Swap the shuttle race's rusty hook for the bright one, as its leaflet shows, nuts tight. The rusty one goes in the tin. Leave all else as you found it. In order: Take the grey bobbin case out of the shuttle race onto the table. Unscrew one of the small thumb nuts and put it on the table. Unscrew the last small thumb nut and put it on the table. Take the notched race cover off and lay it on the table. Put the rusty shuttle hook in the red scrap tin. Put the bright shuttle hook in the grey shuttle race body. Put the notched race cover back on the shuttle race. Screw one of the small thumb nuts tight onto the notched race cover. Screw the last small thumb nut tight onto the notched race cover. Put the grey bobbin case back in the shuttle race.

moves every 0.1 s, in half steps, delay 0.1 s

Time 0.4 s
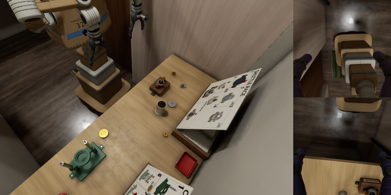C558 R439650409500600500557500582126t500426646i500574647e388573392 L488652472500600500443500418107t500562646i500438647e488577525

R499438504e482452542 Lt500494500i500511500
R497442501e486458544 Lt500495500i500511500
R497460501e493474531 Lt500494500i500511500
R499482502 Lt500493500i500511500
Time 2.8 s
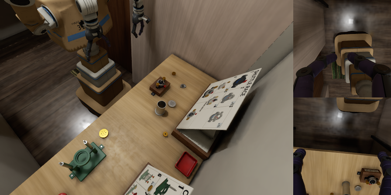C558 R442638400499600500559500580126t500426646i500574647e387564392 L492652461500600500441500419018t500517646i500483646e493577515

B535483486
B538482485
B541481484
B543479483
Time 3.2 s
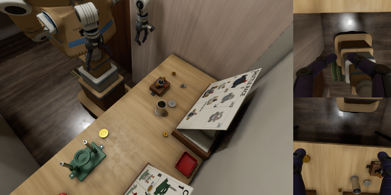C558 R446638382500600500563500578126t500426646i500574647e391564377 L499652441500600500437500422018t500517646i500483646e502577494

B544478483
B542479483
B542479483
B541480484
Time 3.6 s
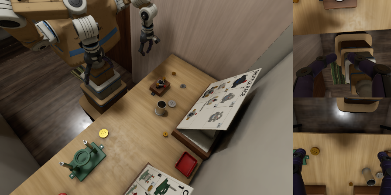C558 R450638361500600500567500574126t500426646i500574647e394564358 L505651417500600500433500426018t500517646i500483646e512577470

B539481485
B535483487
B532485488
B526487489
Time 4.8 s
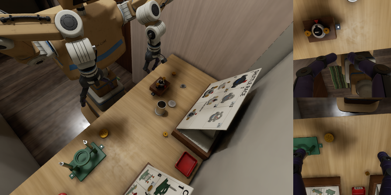C558 R453637335500600500571500570126t500426646i500574647e397564336 L512651388500600500429500430018t500517646i500483646e522577440

L516514514500476500500e510500514
L535530532500452500500e521498531
L550542544500444500500e530504541
L557548549500442500500e538518542
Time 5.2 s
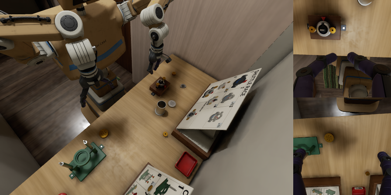C558 R453638335500600500571500570126t500426646i500574647e397564336 L519657393500600500451500413018t500517646i500483646e525577446

L550544544500442500500e534520536
L539534533500446500500e522512527
L519516518498468499500
hold
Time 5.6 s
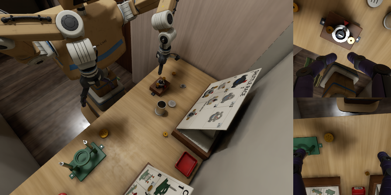C558 R453638335500600500571500570126t500426646i500574647e397564336 L527665400499600500485500401018t500517646i500483646e531579453

L497498501501498498500
hold
hold
hold
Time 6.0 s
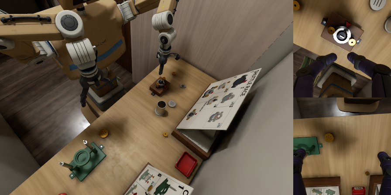C558 R453638335500600500571500570126t500426646i500574647e397564336 L527665400500600500486500401018t500517646i500483646e531579453

hold
L497496501
L498496499
hold
L497498501
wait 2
L502514501500462500500
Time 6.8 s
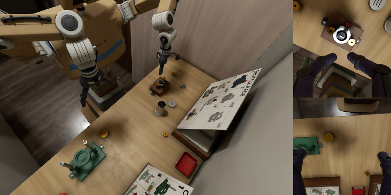C558 R453638335500600500571500570126t500426646i500574647e397564336 L527665400500600500486500401018t500517646i500483646e531579452

L506534500500426500500
L511548500500412500500
L513554500500410500500
L511548500500408500500
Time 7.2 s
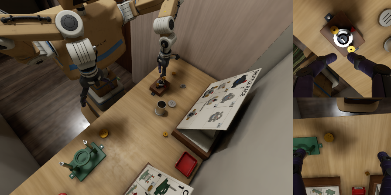C558 R453638335500600500571500570126t500426646i500574647e397564336 L529672399500600500529500404018t500517646i500483646e534585451

L508536501498414499500e512530491
L502518501498450499500
L499504502500482500500
L497498501
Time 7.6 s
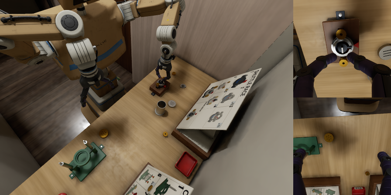C558 R453637335500600500571500570126t500426646i500574647e397564336 L531680399499600500576500435018t500517646i500483646e537592450

hold
L497500501
L499508502499498497500
L501520503
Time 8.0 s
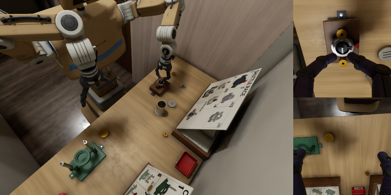C558 R453638335500600500571500570126t500426646i500574647e397564336 L531681399499600500576501436018t500517646i500483646e537592450

L499522502500498500500
L497516501
L497514501
L497512501
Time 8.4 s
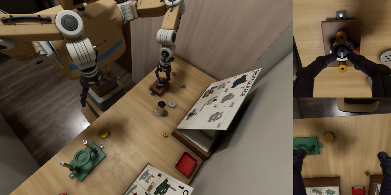C558 R453638335500600500571500570126t500426646i500574647e397564336 L531685399500600500578500437018t500517646i500483646e538595449

hold
L499500502
hold
hold
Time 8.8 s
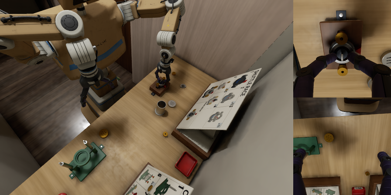C558 R453638335500600500571500570126t500426646i500574647e397564336 L532687399500600500577500437018t500517646i500483646e538596449

Lt500495500i500504500
hold
Lt500495500i500505500
Lt500495500i500505500
Lt500495500i500505500
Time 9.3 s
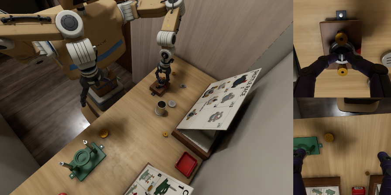C558 R453638335500600500571500570126t500426646i500574647e397564336 L532687399500600500577500437009t500512646i500487646e538596449

Lt500495500i500505500
Lt500495500i500505500
Lt500498499i500504498
Lt500494497i500510495
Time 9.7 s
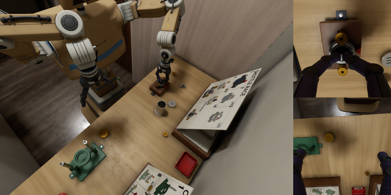C558 R453638335500600500571500570126t500426646i500574647e397564336 L532687399500600500577500437001t500508647i500491647e538596449

Lt500490494i500515492
L497496501i500515492
L497492501t500489495i500516493
L497490501
L497488501
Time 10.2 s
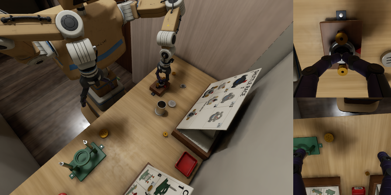C558 R453638335500600500571500570126t500426646i500574647e397564336 L531687399500600500577500437000t500507646i500492646e538595449

L497484501t500490495
L497472501
L492460499500506500500
L466458483500534500500
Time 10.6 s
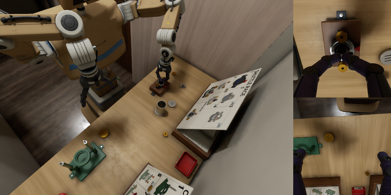C558 R453638335500600500571500570126t500426646i500574647e397564336 L531683399500600500577500437000t500507646i500492646e538594449

L433462467500564500500
L408476454500578500500
L396490447500580500500
L392498446500580500500e438486426
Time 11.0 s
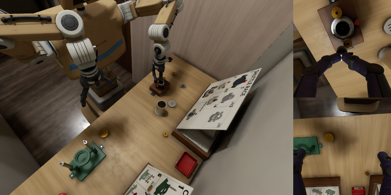C558 R453637335500600500571500570126t500426646i500574647e397564336 L519676393500600500547500412000t500507646i500492646e532588443

L395506449500580500500
L410534456500580500500
L428566465499580502500
L459582479499578502500
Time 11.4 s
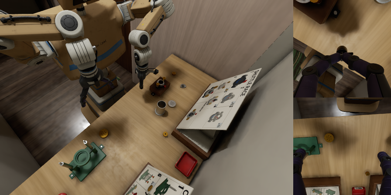C558 R453638335500600500571500570126t500426646i500574647e397564336 L495682380500600501481501402000t500507646i500492646e516590424

L482582491497574501500
L496560501497546501500
L501534504
L501518504498502499500
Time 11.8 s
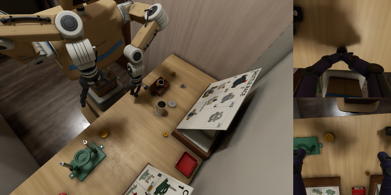C558 R453638335500600500571500570126t500426646i500574647e397564336 L491697378500600501441501419000t500507646i500492646e514597418

L499510502
L499504502
L501500503
hold
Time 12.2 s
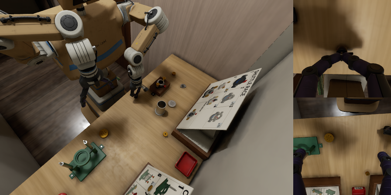C558 R453638335500600500571500570126t500426646i500574647e397564336 L491700378500600500441500419000t500507646i500492646e514598418

hold
hold
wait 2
L501498503
hold
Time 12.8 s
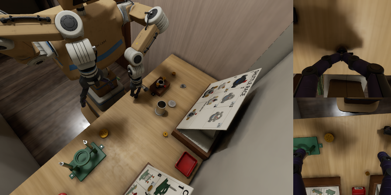C558 R453638335500600500571500570126t500426646i500574647e397564336 L491699378500600500441500419000t500507646i500492646e514598418

hold
hold
Lt500495498i500508497
Lt500500499i500501500
Lt500502500i500498500
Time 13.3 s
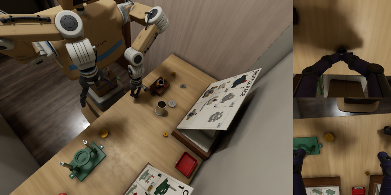C558 R453638335500600500571500570126t500426646i500574647e397564336 L492699378500600500441500419000t500508646i500491647e514598418

Lt500504500i500496500
Lt500510500i500489500
Lt500514500i500487500
Lt500510500i500490500
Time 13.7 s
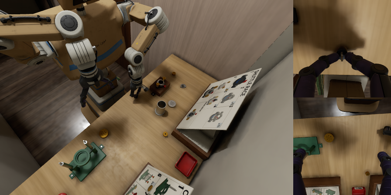C558 R453638335500600500571500570126t500426646i500574647e397564336 L492700378500600500441500419014t500515646i500485647e514598418

Li500495500
hold
hold
L501488504
L501470504
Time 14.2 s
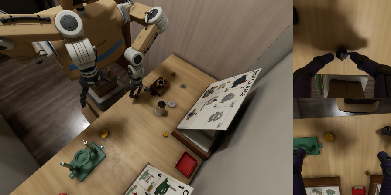C558 R453638335500600500571500570126t500426646i500574647e397564336 L492700378500600500441500419029t500523646i500478647e514598418

L508446507500508500500
L524418517500522500500
L550420533500532500500e522436555
L581448553500536500500e541452568
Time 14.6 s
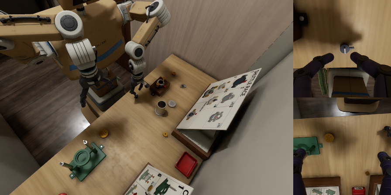C558 R453638335500600500571500570126t500426646i500574647e397564336 L494689380500600500435500424029t500523646i500478647e516591423

L600478564502536501500e554476573
L606492566502536501500
L607498567500536500500e556508574
L604498566500536500500e560526575
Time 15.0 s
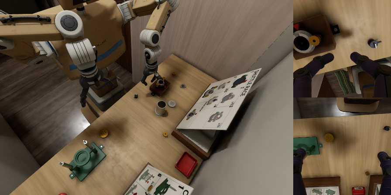C558 R453638335500600500571500570126t500426646i500574647e397564336 L517682394500600500415500447029t500523646i500478647e529584444

L591500559500536500500e552536566
L575502547501536498500e534526547
L547502530501528498500
L517500513501514498500
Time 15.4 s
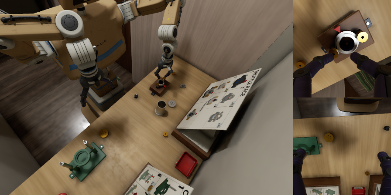C558 R453637335500600500571500570126t500426646i500574647e397564336 L535683404499600499405499469029t500523646i500477647e537589455

hold
hold
L497496501
hold
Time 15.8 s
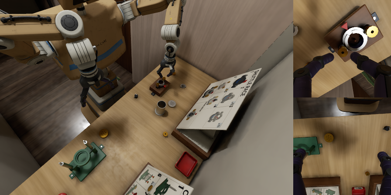C558 R453638335500600500571500570126t500426646i500574647e397564336 L537683406500600500403499475029t500523646i500477647e538589456

hold
L496496499
hold
hold
hold
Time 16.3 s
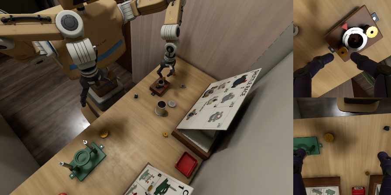C558 R453638335500600500571500570126t500426646i500574647e397564336 L537683406500600500403500474029t500523646i500477647e538589456

L496508501500510500500
L495518502500518500500
L497520503501514498500
L497518501
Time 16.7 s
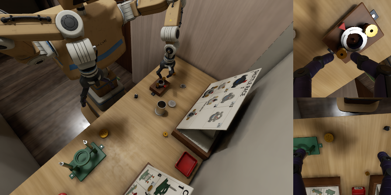C558 R453638335500600500571500570126t500426646i500574647e397564336 L537686406500600500401500483029t500523646i500477647e538590455

L497510501
hold
hold
hold
Lt500495500i500505500
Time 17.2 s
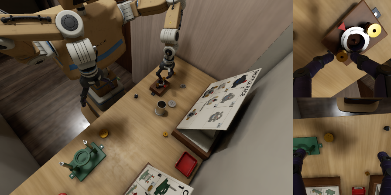C558 R453638335500600500571500570126t500426646i500574647e397564336 L537688406500600500401500483029t500523646i500477647e538591454

hold
Lt500495500i500505500
Lt500495500i500505500
Lt500498500i500505500
Li500503499
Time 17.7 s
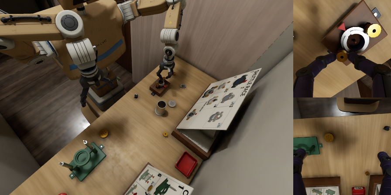C558 R453638335500600500571500570126t500426646i500574647e397564336 L537688406500600500401500483018t500517646i500483647e538591454

Lt500494497i500509496
Lt500490496i500515494
L498498499500476500500t500489495i500516493
L498498499500432500500t500489496e512526502
L497498501500400500500
L497496501500388500500
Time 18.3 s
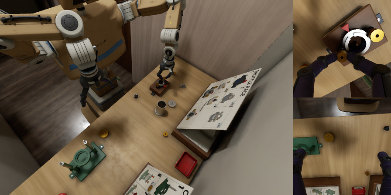C558 R453638335500600500571500570126t500426646i500574647e397564336 L537688406500600500412500452015t500516645i500485646e540595455

L497496501500388500500i500515494e503510499
L497498501500388500500
L497496501500390500500
L497496501500390500500
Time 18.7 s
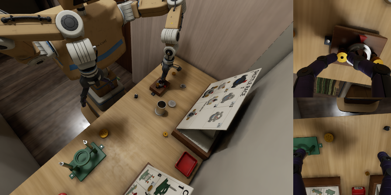C558 R453638335500600500571500570126t500426646i500574647e397564336 L537688406500600500476500403015t500516646i500485646e541597456

L497498501500388500500e501508496
L497498501500390500500
L497496501500390500500e496496492
L497496501500390500500e496492494
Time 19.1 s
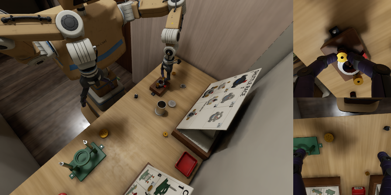C558 R453638335500600500571500570126t500426646i500574647e397564336 L537688406500600499556500417015t500516646i500485646e542598456

L497498501500390500500
L497498501502390501500e498500493
L497496501502388501500
L497496501500386500500e499504496
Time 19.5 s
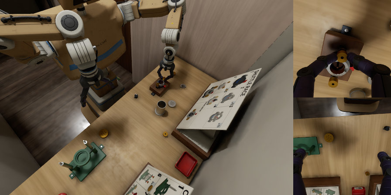C558 R453637335500600500571500570126t500426646i500574647e397564336 L537688406500600500597500474015t500516646i500485646e541598456

L497498501500390500500e499498497
L497498501500392500500e498496495
L497498501500390500500
L497498503500388500500e499500497
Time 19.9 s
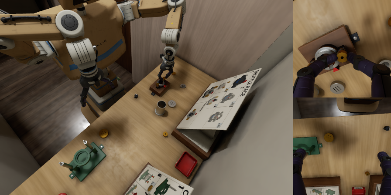C558 R453637335500600500571500570126t500426646i500574647e397564336 L537688406500600500584500555015t500516646i500485646e541598455

L497498501500390500500
L497496501500390500500e501504498
L497498501500390500500e499498497
L497498501500388500500
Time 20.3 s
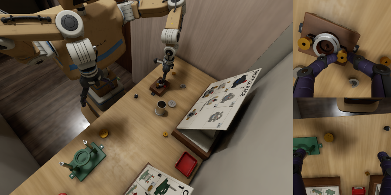C558 R453638335500600500571500570126t500426646i500574647e397564336 L537688406500600500516500599015t500516646i500485646e541598456

L497498501500414500500e501504498
L497498501500458500500
hold
hold
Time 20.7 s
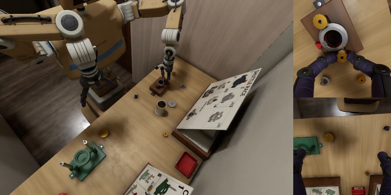C558 R453638335500600500571500570126t500426646i500574647e397564336 L537688406500600501457499590015t500516646i500485646e541598455

hold
hold
L496498501
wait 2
Lt500492497i500511496
Lt500497499i500504499
Lt500501500i500499500
Lt500503500i500497500
Lt500504500i500497500
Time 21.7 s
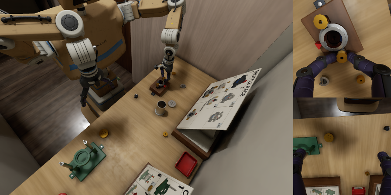C558 R453638335500600500571500570126t500426646i500574647e397564336 L537688406500600500458500591018t500517646i500483646e541598455

hold
Lt500502500i500498500
Lt500502500
L498498499498508499500i500498500
L498498499498546499500
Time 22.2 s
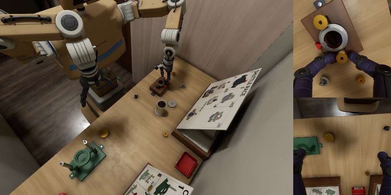C558 R453638335500600500571500570126t500426646i500574647e397564336 L537688406500600501458499591024t500521646i500480646e541598455

L497496501500586500500
L497496501500606500500e492484493
L494498500500612500500
L495496502501612498500
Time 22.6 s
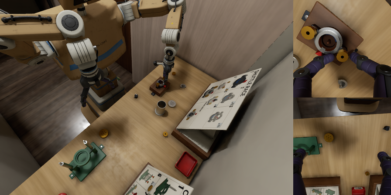C558 R453638335499600500571500570126t500426646i500574647e397564336 L537688405500600500510500600027t500522646i500479646e541596455

L497496501500612500500
L497498501500608500500e493488491
L499498502500612500500e496496492
L497498501500610500500
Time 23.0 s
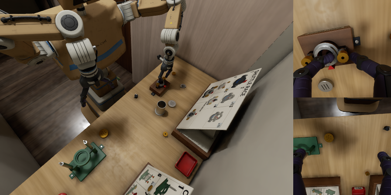C558 R453638335500600500571500570126t500426646i500574647e397564336 L537688406500600500580500559027t500522646i500478646e539594455

L497498501500610500500
L497496501501610498500e499504496
L499496502499612497500
L497498501500610500500
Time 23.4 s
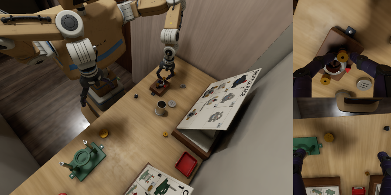C558 R453638335500600500571500570126t500426646i500574647e397564336 L537688405500600500598500480027t500522646i500478646e539593454

L497498501500610500500e499502496
L497498501500612500500
L497498501500610500500e503506499
L497496501500612500500
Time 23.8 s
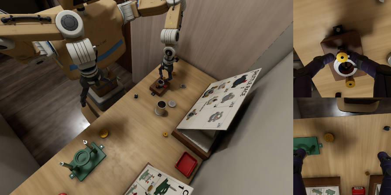C558 R453638335500600500571500570126t500426646i500574647e397564336 L537688406500600500543500410027t500522646i500478646e539593454

L499496502500610500500
L494496500500614500500e501502498
L485498501499612502500t500499500
L480498503499614502500
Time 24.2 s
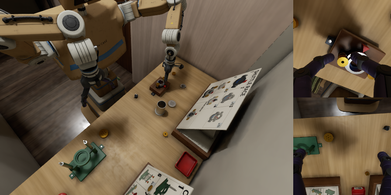C558 R454638335499600500571500570126t500426646i500574647e396564336 L538688405500600500463500407027t500522645i500478646e539593455

L493496502500612500500e499502496
L500498500500612500500
L502500501500604500500
L500498500500566500500
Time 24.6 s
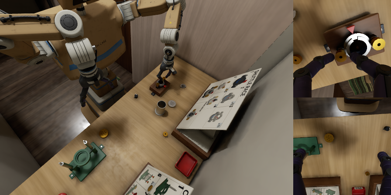C558 R453638335500600500571500570126t500426646i500574647e397564336 L537688406500600500406500465027t500522646i500478646e539592454

hold
hold
hold
Lt500495500i500504500
hold
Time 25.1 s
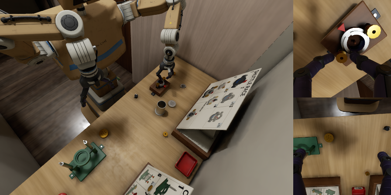C558 R453638335500600500571500570126t500426646i500574647e397564336 L537688406500600500401500483027t500522646i500478646e538592454

Lt500495500i500504500
Lt500495500i500504500
Lt500499500i500501500
Lt500496499i500506498
Lt500493496i500512495
Lt500489495i500516493
